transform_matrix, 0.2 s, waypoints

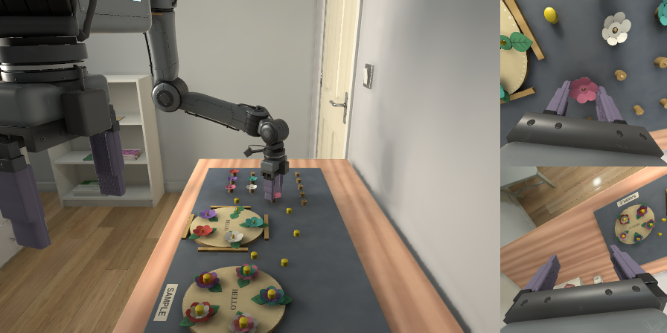R 326 -430 374, 0 0 -100, 0 100 0, 94. L 355 306 44, 0 0 -100, 25 97 0, 49. Base. Camera 580 -662 530, -28 89 -37, 96 29 -1
right matrix: -1.000 0.000 0.000 0.326 0.000 1.000 0.000 -0.430 0.000 0.000 -1.000 0.374; gripper: 0.094
left matrix: -0.968 0.251 -0.001 0.355 0.251 0.968 0.002 0.306 0.001 0.001 -1.000 0.044; gripper: 0.049
base: 0.000 0.000 0.000

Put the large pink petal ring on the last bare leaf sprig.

right matrix: -1.000 0.000 0.000 0.325 0.000 1.000 0.000 -0.430 0.000 0.000 -1.000 0.374
left matrix: -0.968 0.252 -0.001 0.354 0.252 0.968 0.002 0.307 0.002 0.002 -1.000 0.052; gripper: 0.048
